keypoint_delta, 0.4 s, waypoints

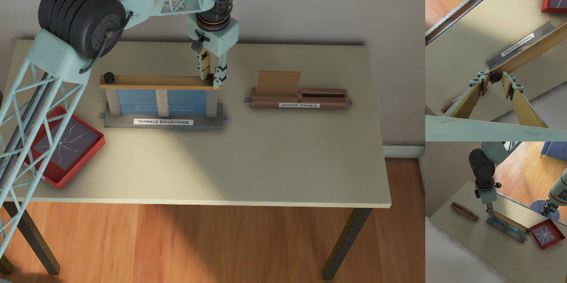R 14 1391 1076, 0 100 0, -75 0 67, 38. Camera 1614, 1 85 52, 100 -1 0

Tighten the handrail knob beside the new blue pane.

R500500500510499535490499465
